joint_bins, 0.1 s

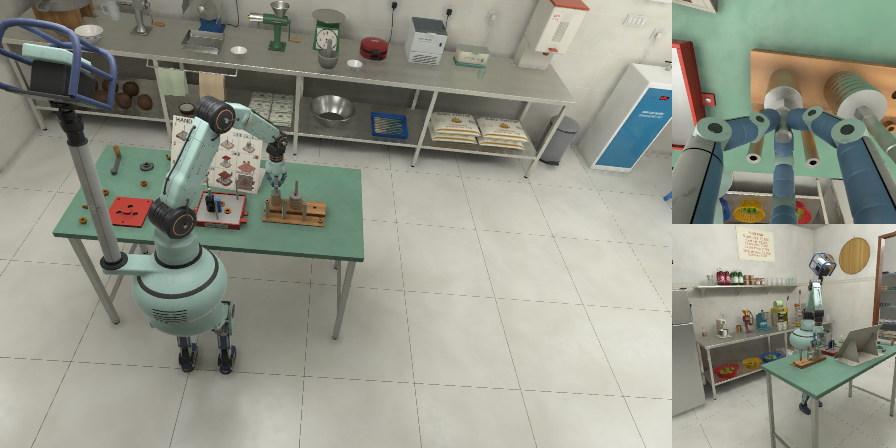R joints 41 28 101 7 45 71, 366 -329 144, 0 0 -100, -45 -90 0, 8, tips 0 -12 146, 10 5 146, -11 6 146. Torso joints 279. Base. Camera -1055 -401 1437, 68 -11 -73, -3 -99 11

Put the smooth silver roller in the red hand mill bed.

128 123 129 127 133 131 11 128 130 127 125 127 126 130 127 126 128 128 128 128
